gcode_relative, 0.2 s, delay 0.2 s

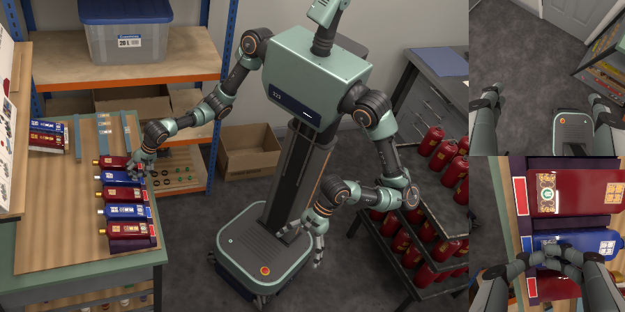R 540 -362 66, 30 -17 -94, 81 -47 34, 0, tips 0 -12 136, 12 5 137, -12 4 136. L 421 310 212, 43 0 -90, 0 -100 0, 126, tips 0 75 145, 12 -74 147, -12 -74 147. Base. Camera 1190 547 1331, -58 -41 -71, -67 73 13

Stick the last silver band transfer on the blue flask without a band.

T1 G91 G1 X0.0 Y0.0 Z0.0 A0.0 B0.0 C0.0 S0.9
T1 M100 (index) 0.0 0.2 1.4
T1 M100 (middle) 0.0 0.6 1.3
